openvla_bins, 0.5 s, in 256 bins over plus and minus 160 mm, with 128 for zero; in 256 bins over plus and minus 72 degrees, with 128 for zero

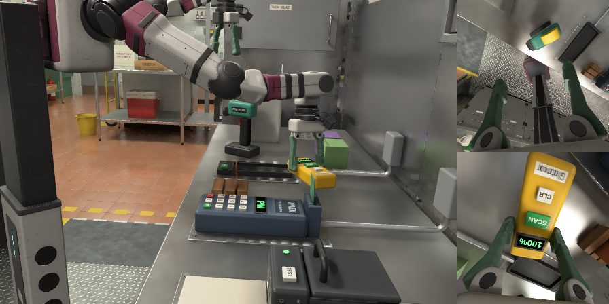R 208 34 1048, 2 99 13, -96 6 -29, 63. L -11 -338 1321, -3 96 28, 65 23 -72, 100. Camera 397, 3 -96 -28

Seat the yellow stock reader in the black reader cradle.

102 112 169 126 202 150 143 128 128 128 128 128 128 255
